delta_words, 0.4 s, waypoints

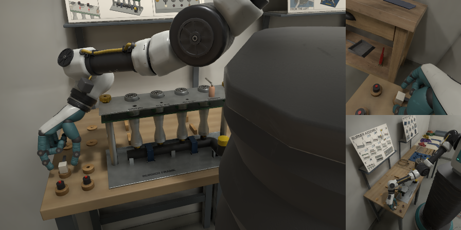R -271 356 484, 11 93 -36, -96 0 -28, 23, tips 15 21 124, 15 73 126, 6 43 74, -10 40 66, -21 39 59. Base. Camera 393, -1 44 90, 100 2 0

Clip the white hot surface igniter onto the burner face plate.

R down 7 away 1 tipaway 0 close 1t500501500i499500500m500500500r500500499l500500500 B500500500
